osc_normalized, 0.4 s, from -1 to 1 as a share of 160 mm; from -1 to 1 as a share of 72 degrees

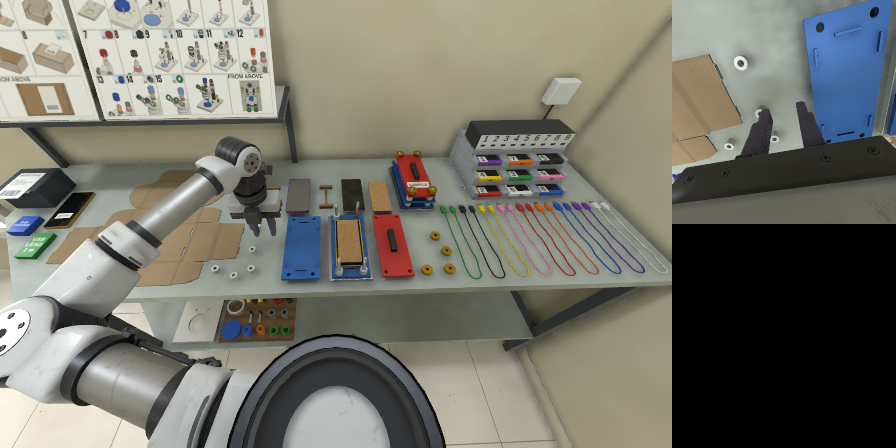R 650 184 70, -1 -1 -100, 3 -100 1, 32. Base. Head 0 50. Camera 247 0 578, 64 0 -77, 0 -100 0

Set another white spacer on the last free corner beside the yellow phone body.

[-0.104, 0.214, -0.090, 0.005, -0.001, 0.000, 0.42, 0.000, 0.000, 0.000, 0.000, 0.000]
